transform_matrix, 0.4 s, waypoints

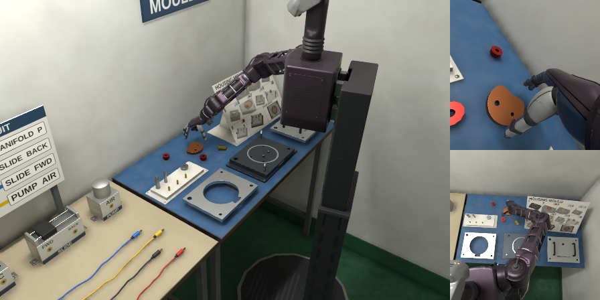R 557 -188 62, 0 0 -100, 99 12 0, 79, tips 13 -7 104, 20 85 106, 5 85 105, -8 33 56, -17 32 50. Base. Camera -141 1213 1070, 30 -76 -57, -93 -37 0
matrix: -0.123 0.992 -0.005 0.557 0.992 0.123 0.001 -0.188 0.002 -0.004 -1.000 0.062; gripper: 0.079; thumb: 0.013 -0.007 0.104; index: 0.020 0.085 0.106; middle: 0.005 0.085 0.105; ring: -0.008 0.033 0.056; little: -0.017 0.032 0.050
base: 0.000 0.000 0.000

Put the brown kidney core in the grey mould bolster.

matrix: -0.123 0.992 -0.005 0.554 0.992 0.123 0.001 -0.181 0.002 -0.004 -1.000 0.016; thumb: 0.013 -0.007 0.105; index: 0.020 0.086 0.106; middle: 0.005 0.086 0.105; ring: -0.008 0.034 0.056; little: -0.018 0.032 0.050
